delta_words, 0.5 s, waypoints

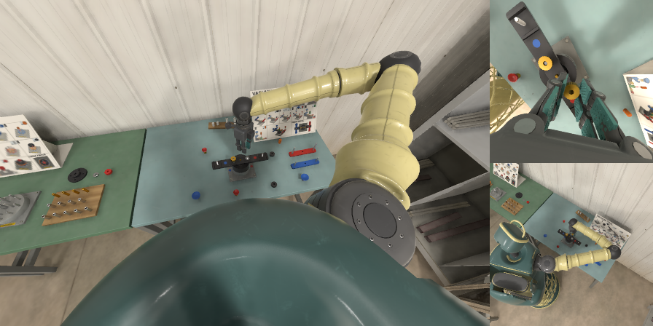R -6 635 516, 0 100 1, 55 0 83, 24. Base. Head -33 57. Camera 803, 0 83 55, 100 0 0

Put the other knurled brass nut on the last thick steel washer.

R right 19 down 21 near 20 ccw 9 close 24 B500500500 E500500
